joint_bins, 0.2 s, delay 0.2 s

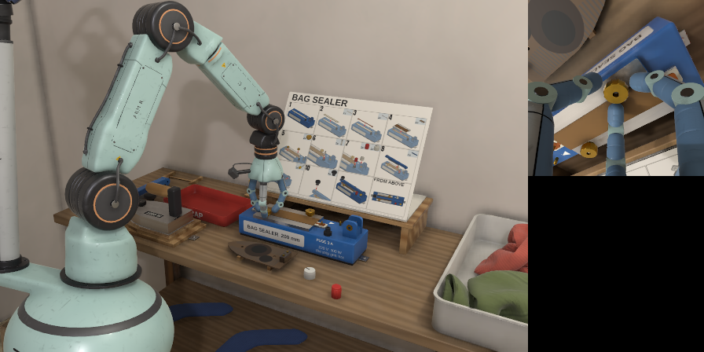R joints 31 15 115 8 42 -48, 348 -218 91, 0 0 -100, 98 20 0, 32, tips 0 -24 147, 20 12 147, -20 12 146. Torso joints 204. Base. Camera -847 -668 665, 87 33 -35, 35 -94 -1

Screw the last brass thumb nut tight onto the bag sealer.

128 127 129 127 127 41 57 128 128 128 128 128 128 128 128 128 128 128 128 128
